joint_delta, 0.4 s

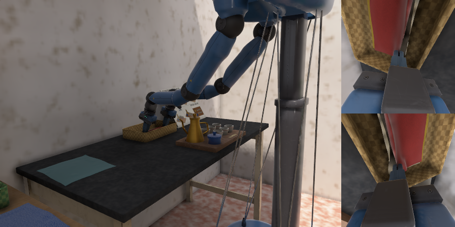R joints -12 32 54 -4 -67 -77, 683 -102 847, 34 1 -94, 94 0 34, 2. L joints -13 33 53 -4 -67 -77, 684 94 848, 33 -1 -94, -94 1 -33, 2. Torso joints 737. Base. Camera -400 1269 1255, 59 -79 -18, -80 -60 -3

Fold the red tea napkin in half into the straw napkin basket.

R500503498503486498522 L499503496498489501522 B500500500
